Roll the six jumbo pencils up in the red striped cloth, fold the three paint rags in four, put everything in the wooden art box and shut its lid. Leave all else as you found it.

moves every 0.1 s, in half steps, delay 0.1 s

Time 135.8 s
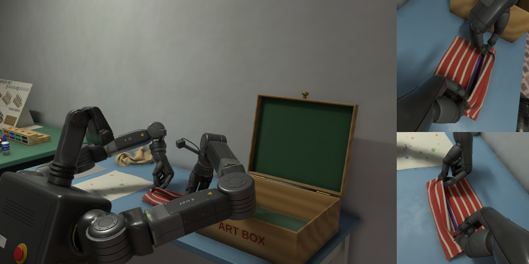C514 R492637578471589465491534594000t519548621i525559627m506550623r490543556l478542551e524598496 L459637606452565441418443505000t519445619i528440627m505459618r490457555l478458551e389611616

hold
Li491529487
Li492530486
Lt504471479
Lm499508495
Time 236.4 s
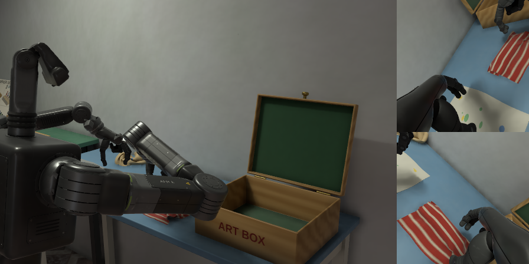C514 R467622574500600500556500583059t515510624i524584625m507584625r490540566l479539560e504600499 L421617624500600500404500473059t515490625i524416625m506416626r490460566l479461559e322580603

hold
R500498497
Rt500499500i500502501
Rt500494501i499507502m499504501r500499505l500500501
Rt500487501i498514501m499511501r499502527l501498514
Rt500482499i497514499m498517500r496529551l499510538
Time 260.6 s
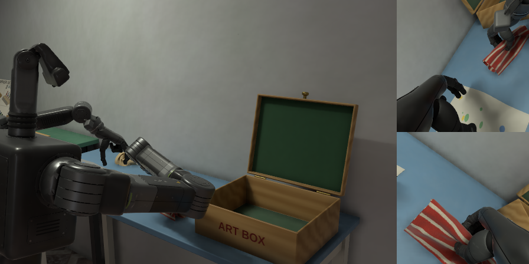C514 R471639587500600500579500561014t516534624i521562625m504562625r488570621l472560609e497604508 L421617624500600500404500473060t515491625i524416625m506416626r490460566l479461559e322580603

hold
hold
hold
hold
hold
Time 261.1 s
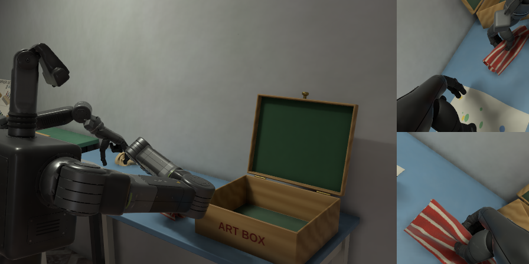C514 R471639587500600500579500561014t516534624i521562625m504562625r488570621l472560609e497604508 L421617624500600500404500473060t515491625i524416625m506416626r490460566l479461559e322580603

hold
hold
hold
R502494499503500498500
R503492500505500494500
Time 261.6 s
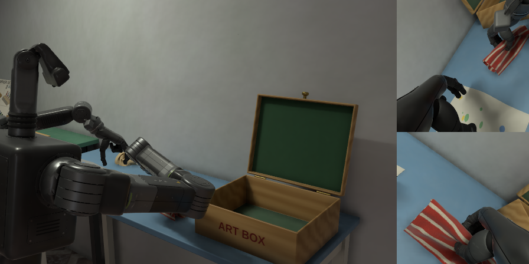C514 R471639587500600500579500561014t516534624i521562625m504562625r488570621l472560609e497604508 L421617624500600500404500473060t515491625i524416625m506416626r490460566l479461559e322580603

R504488502508500491500
R504486502509500488500
R507484502510500487500
R507484502510500487500
R507484502510500487500t500505499
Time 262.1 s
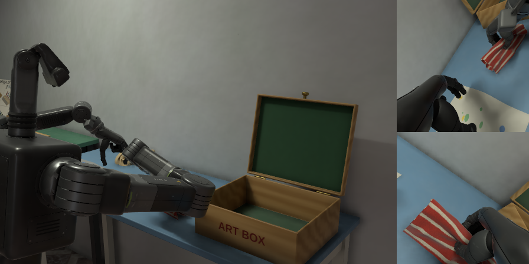C514 R473637589508599506579490561014t516534624i521562625m504562625r488570621l472560609e497603508 L421617624500600500404500473060t515491625i524416625m506416626r490460566l479461559e322580603

R507486502510500487500
R508486504510500487500
R508486504510500487500l500499500
R507486502510500487500
R507486502510500487500e504490502
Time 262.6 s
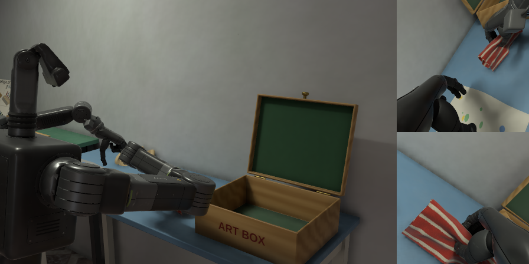C514 R475633591520597516576475559014t516533624i521562625m504562625r488570621l472560609e497602508 L421617624500600500404500473060t515491625i524416625m506416626r490460566l479461559e322580603

R507486502510500487500e504488502
R507486502509500488500
R503490500507500492500
R502492499505500496500
R502496499503500498500t500507498m500498499
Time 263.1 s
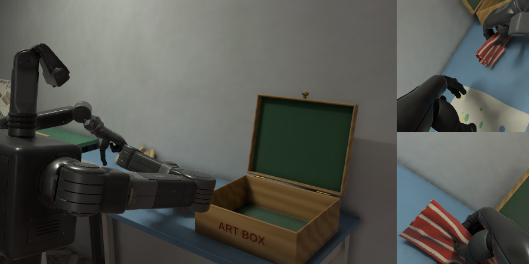C514 R477631592529593523574463557014t516533624i521562625m504562625r488570621l472560609e498600508 L421617624500600500404500473060t515491625i524416625m506416626r490460566l479461559e322581603

hold
hold
Rt500505499
hold
hold
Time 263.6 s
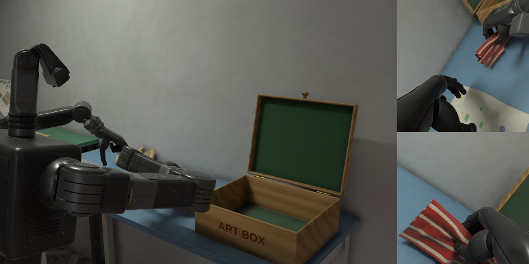C514 R477631592530593523573462557013t516533624i521562625m504562625r488570621l472560609e498600508 L421617624500600500404500473060t515491625i524416625m506416626r490460566l479461559e322581603

Rt500506498
hold
hold
hold
hold
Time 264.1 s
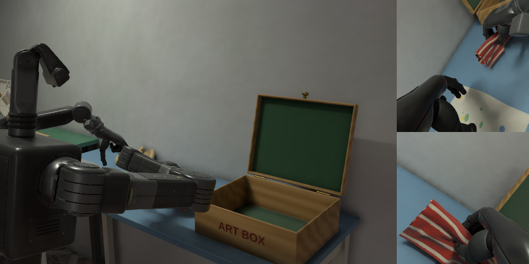C514 R477631592529593523573462557013t516534624i521562625m504562625r488570621l472560609e498600508 L421617624500600500404500473060t515491625i524416625m506416626r490460566l479461559e322581603

R499500496
R496504495
R496510495
R495512494
R494514492
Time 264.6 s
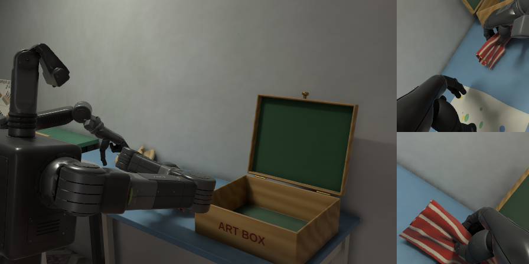C514 R476632592530593523573462557013t516534624i521562625m504562625r488570621l472560609e498601508 L421617624500600500404500473060t515491625i524416625m506416626r490460566l479461559e322581603

R493512491498500501500
R490510490
R489506489498500501500
R486504488498500501500
R487504487t500507498
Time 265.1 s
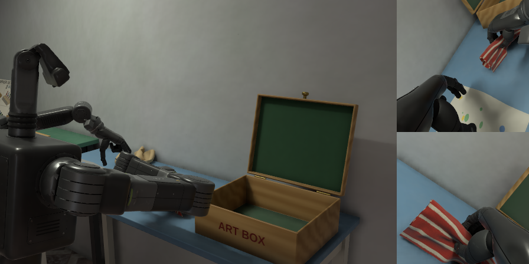C514 R474635590529593522574463557013t516534624i521562625m504562625r488570621l472560609e497603507 L421617624500600500404500473060t515491625i524416625m506416626r490460566l479461559e322581603

R486504488498500501500i500496499
R487504487497500502500
R486504488498500504500
R487504487
R487504487498500504500
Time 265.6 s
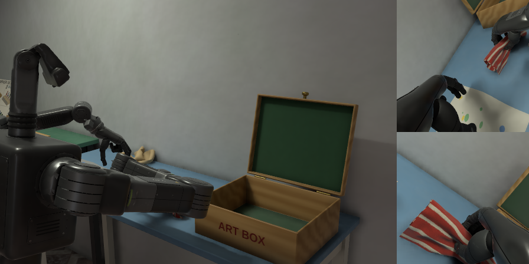C514 R471637587527594521574466558013t516534624i521562625m504562625r488570621l472560609e496605508 L421617624500600500404500473060t515491625i524416625m506416626r490460566l479461559e322581603

R487504487496500505500
R486504488496500505500e497500502
R486504488496500505500
R489502489
R490502487497500502500
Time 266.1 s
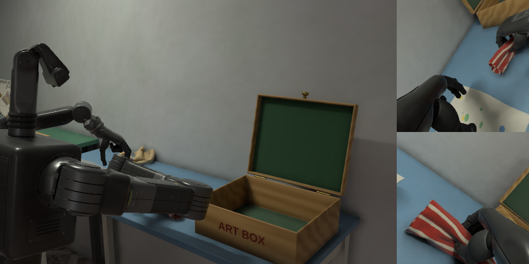C514 R467639585523596518576470559013t516534624i521562625m504562625r488570621l472560609e495606508 L421617624500600500404500473060t515491625i524416625m506416626r490460566l479461559e322580603

R493502491497500502500t500506499i500497500
R495502494
R496500495i500497499
Rt500506498i500496499l501499500
hold
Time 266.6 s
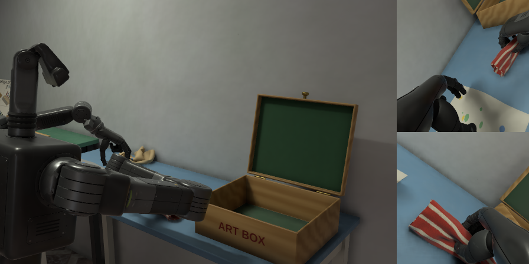C514 R465639583522596517576472559014t516534624i521562625m504562625r488570621l472560609e495606508 L421617624500600500404500473060t515491625i524416625m506416626r490460566l479461559e322580603

hold
Rl500499500
hold
hold
hold
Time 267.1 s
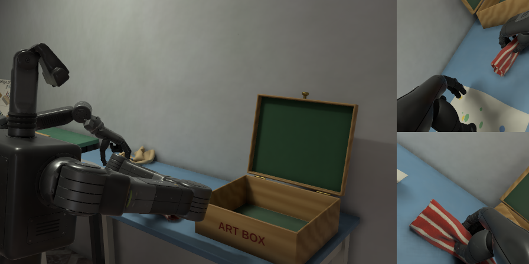C514 R465639583522596517576472559014t516534624i521563626m504562625r488570621l472559609e495606508 L421617624500600500404500473060t515491625i524416625m506416626r490460566l479461559e322580603

hold
hold
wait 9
R500500497t500505499i500496499
R498500497t500501499i500499499m501500500r500498501l500504500
R496500495t499494500i500504499m500504500l500509500
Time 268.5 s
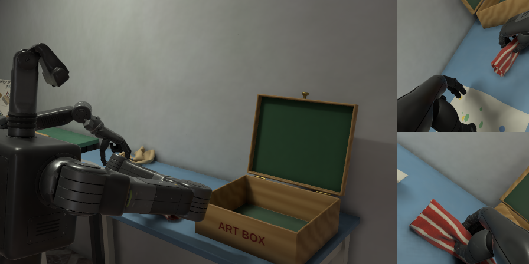C514 R465639583522596517576472559014t516534624i521563626m504562625r488570621l472559609e495606508 L421617624500600500404500473060t515491625i524416625m506416626r490460566l479461559e322580603

R495500494t499495500i500502500m500502500r500495500l500507500
R494498492t500490500i500507500m500507500r500502500l500509500
R491496492t500495500i500504500m500504500r500501500l500504500
R490496490t500493500i500507500m500507500r500507500l500508500
R490498490t500497500i500503500m500503500r500503500l500503500
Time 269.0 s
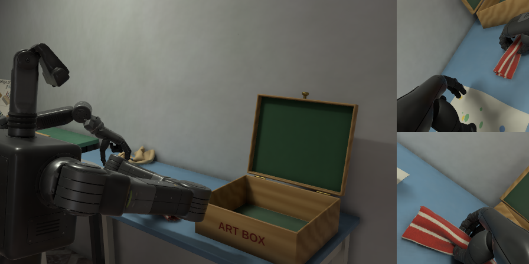C514 R464640582522596517576472559030t515524624i521569625m504569625r488569622l472571609e495607508 L421617624500600500404500473060t515491625i524416625m506416626r490460566l479461559e322580603

R490498490t500494500i500506500m500506500r500507500l500507500
R489498489t500497500i500502500m500502500r500503500l500503500
R487498487t500494500i500506500m500506500r500506500l500507500
R489498489t500497500i500502500m500503500r500502500l500502500
R490498490t500493500i500506500m500507500r500506500l501506500
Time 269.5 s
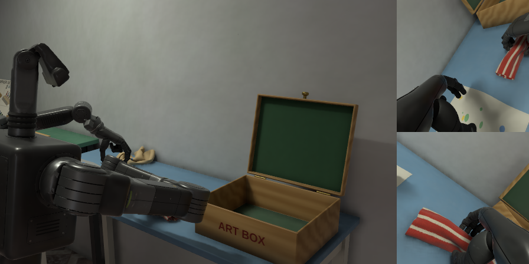C514 R461639580522596517576472559043t515518624i521576625m504575625r488576622l472579609e494608508 L421617624500600500404500473060t515491625i524416625m506416626r490460566l479461559e322580603

R490498490t500498500i500502500m500502500r500502500l500502500
R491498492t500494500i500506500m500506500r500506500l501504500
R494498492t500498500i500502500m500502500r500502500l500502500
R499494496t500494500i500506500m500506500r500506500l500506500
R502492499t500498500i500502500m500501500r500502500l500502500e502490503
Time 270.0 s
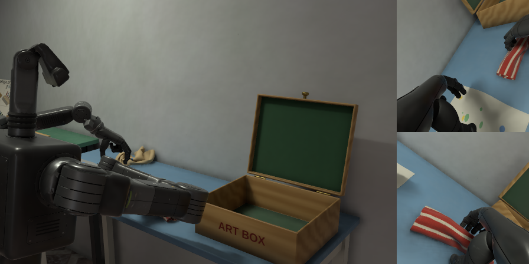C514 R459639578522596517576472559057t515511624i521583625m504583625r488583622l473585609e493609509 L421617624500600500404500473060t515491625i524416625m506416626r490460566l479461559e322580603

R506484501t500494500i500506500m500506500r500506500l501503500
R507478502t501498500i500501500m500502500r500502500l500501500
R507468502t501495500i500504500m500505500r500504500l500504499
R504462502l500503499
R503454500
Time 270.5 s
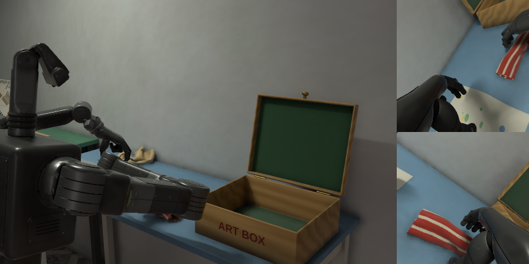C514 R460635579522596517576472559069t515505624i521589625m504589625r488589622l473591609e494605510 L421617624500600500404500473060t515491625i524416625m506416626r490460566l479461559e322580603

R502452499t500499500e507462512
R502452499e510446513
R500460497e511444511
R500470497e508456507
R500480497e505470504
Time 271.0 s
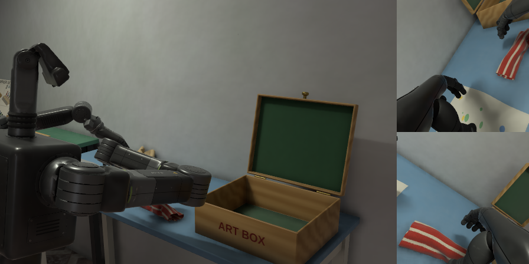C514 R460624579522596517576472559072t515503624i521590625m504591625r488590622l473592608e496594512 L421617624500600500404500473060t515491625i524416625m506416626r490460566l479461559e322581603

Re502482503
R500494497
hold
hold
R500498497
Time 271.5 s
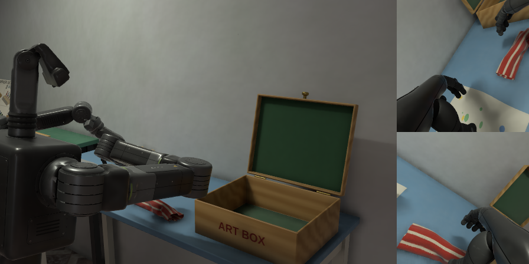C514 R460622579522596517576472559072t515503624i521590625m504591625r488590622l473592608e496592513 L421617624500600500404500473060t515491625i524416625m506416626r490460566l479461559e322581603

B500502500
B500509500
B501519500
B502529499
B502538499
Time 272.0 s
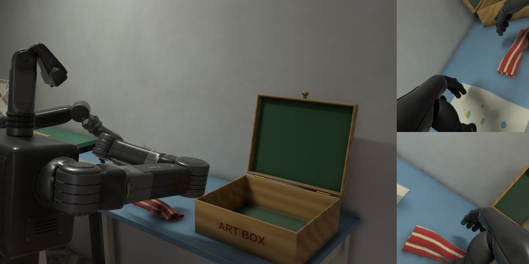C514 R457622582522596517576472559072t515503624i521590625m504591625r488590622l473592608e493592515 L418617627500600500404500473060t515491625i524416625m506416626r490460566l479461559e319581605

B502546499
B503552500
B503558500
B503562499
B504564499
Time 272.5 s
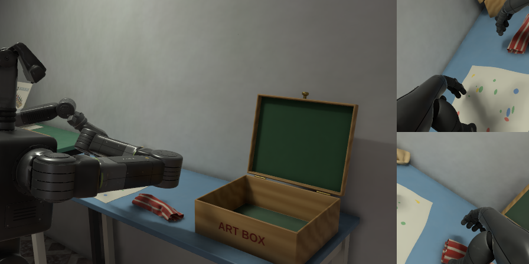C514 R438623600522596517576472559072t515503624i521590625m504591625r488590622l473592608e475592531 L398617645500600500404500473060t515491625i524416625m506416626r490460566l479461559e301581622

B504563499
B503562499
B503559499
B503555499
B502549500
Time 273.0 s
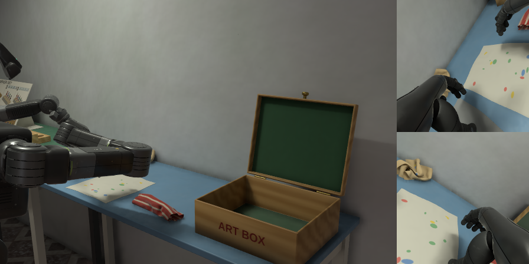C514 R414622622522596516576472559072t515503624i521590625m504591625r488590622l473592608e452592553 L375617667501600500404500473060t515491625i524416625m506416626r490460566l479461559e278581644

B502542500
B502532500
B501523499
B500513499
hold
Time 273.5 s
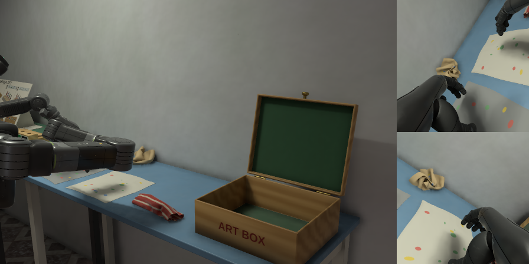C514 R401623634522596516576472558072t515503624i521590625m504591625r488590622l473592608e437592566 L362617679500600499404500474060t515491625i524416625m506416626r490460566l479461559e264580658

hold
hold
hold
hold
R499498498i500501500 L499498498
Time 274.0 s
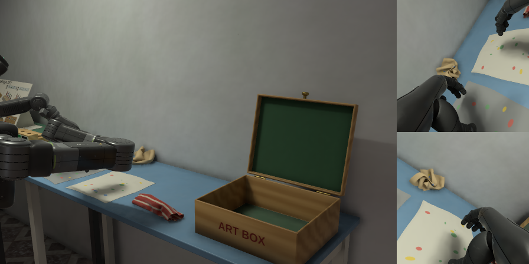C514 R401623634522596516576472558072t515503624i521590625m504591625r488590622l473592608e436592567 L362617679500600500404500474060t515491625i524416625m506416626r490460566l479461559e263581659

Rt500497501i501505501m501502501r500495499l500499500
Rt500492501i501509501m501507501r500475492l502484503
Rt500488499i502509500m502512500r501455471l505459493
Rt500489498i502510498m502513499r502459456l507449467
Rr502478460l503468453
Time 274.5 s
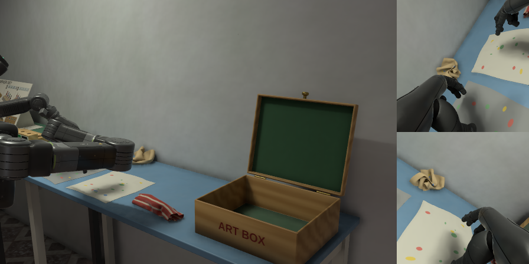C514 R401623634522596516576472558096t515492624i523602626m506603626r489545593l478548599e436592567 L362617679500600500404500474060t515491625i524416625m506416626r490460566l479461559e263581659

Rt500496499r501495478l501491463
Rm500501500l499502485
Rr500500494l501500495
Rr500500495l500500497
hold
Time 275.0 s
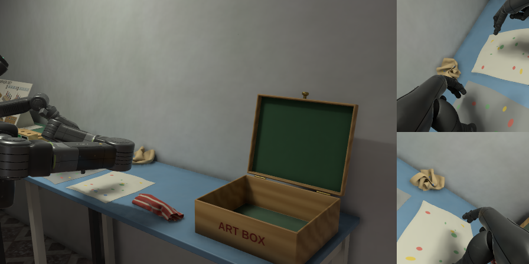C514 R401623634522596516576472558096t515488623i524606624m506606625r490540568l479539561e436592567 L362617679500600500404500474060t515491625i524416625m506416626r490460566l479461559e263581659

hold
hold
R504498492498496501500t500501500i500499500m500499500 L503500490
R506500488497494502500t500503501i500497501m500496500e515488486 L505502481500498500500m500501500
R510502480495490504500t500503501i500497501e523486477 L508506471500496500500t500495500i500502500m500503500r500500499
R512502476495486504500t500504501i500496501 L510510464500494500500t500498500i500501500m500501500
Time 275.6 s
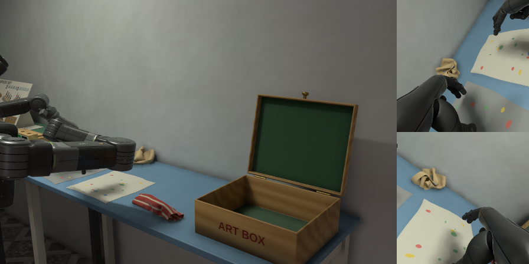C514 R402623632521597516575474561096t515489623i524604625m506604625r490540566l478539560e437591565 L363618677500600499404500473059t515490625i524416625m506416626r490460566l479461559e263581659

R513506472494482505500t500505501 L510514461501492502500t500493500i500504500m500504499
R513504472494482505500t500509502i500496501m500497501r500501498l501500498 L512512460501492502500t500500499i500501500m500501500
R513504472494484505500t500503500i500497500m500495500r500501500l501500500 L511512459500492500500t500501500
R513504472494484505500t500503500i500499500m500498500r500500499l501500500 L511512459500494500500t500502500
R513504472494484505500t500498499m500499499r500500501l500500501 L511512459500494500500
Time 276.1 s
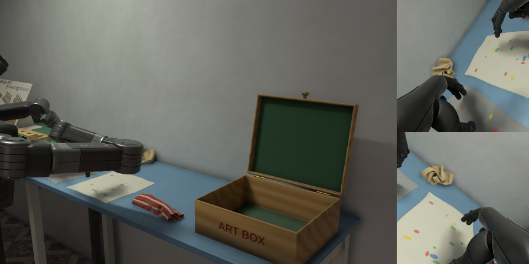C514 R405624626515598513566480572086t515497625i524598626m506599625r490541565l479539559e444591557 L365621668500600500406500466054t515487624i524419625m506419626r490460566l479461559e264582659

R513504472494484505500t500503500i500497500m500495500 L512510460500494500500t500499500m500501500
R515504473494484505500 L510512461500492500500i500501500
R513504475492482506500t500504500m500494501 L510512461501492502500i500501500
R513504475494482505500t500503500i500497500m500496500 L512512460501494502500t500495500i500503500m500503499
R513506472494484505500t500503500m500495500 L512512460500494500500t500499500i500502500m500501500
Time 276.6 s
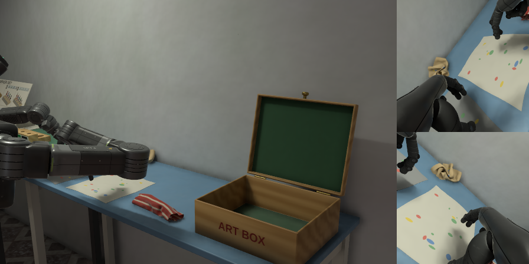C514 R408626620509599508556488582078t515501625i524595626m506593626r490540566l479539560e450591546 L368625658500600500408500461052t515487624i524419625m506420626r490460566l479461559e267583660

R513506472494484505500t500504500i500497500e520494454 L510512461500494500500t500495500i500503500m500503500
R513504472493484508500i500497500m500495500e519492452 L509512460500492500500t500499500i500501500m501500500
R513504472494484505500t500503500m500497500 L510512461500492500500t500501500m501500500
R515504473494484505500t500503500i500497500m500496500 L512512460500494500500t500501500m500501500
R513504475494482505500t500504500 L510512461500494500500m499501500e529504505
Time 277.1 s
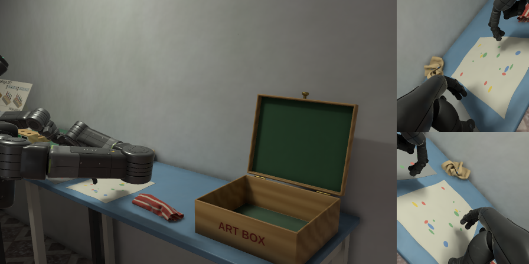C514 R411628613504600504544495590068t515505625i523590626m506587625r490540566l479539560e455590535 L371628649500600500411500455047t515484624i524422626m507421625r490460566l479461559e273586661

R513506475494484505500i500495500m500496500 L510512461500494503500t500499500i500501500
R512510476494486505500t500503500i500497500 L512514463501494502500
R510516480495488504500t500503500i500495500m500495500 L514516466500494500500
R511524484497492502500t500503500 L517522469
R507530487t500504500i500497500m500496500 L519524475
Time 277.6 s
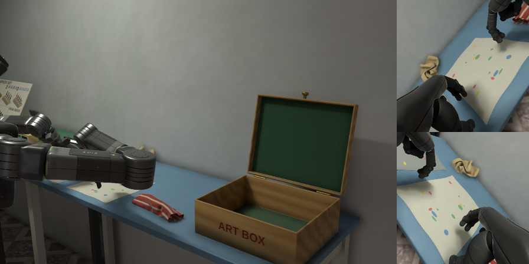C514 R414631607500600499532501595057t515510625i523584626m506581626r490540566l479539560e458590525 L374633640499600500413499451046t515484624i524423626m506422625r490460566l479461559e281588663

R507534489t500504500i500496500 L518526481
R507536492t500504500i500496500 L515528483
R505534496t500503500i500496500 L510530487
R502530496t500503499i500499499m500498499 L505528494
R499524498t500507499i500497499m500496499r500500497l500500498 L502522499
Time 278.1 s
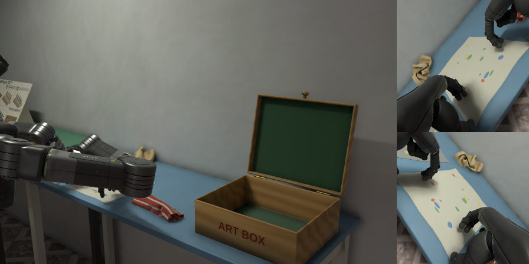C514 R416640606500600499531501595048t515515625i523579626m506578625r490540566l479539560e457594520 L378640636499600499413499451046t515484624i524423626m506422625r490460566l479461559e287593663

R499516498t499500500i500499500m501500500r500499500l501500500 L499514498
Rt500498500r500500501 L499506498
R499502498l500500501 L499502498
Rt500499500m500501500
hold
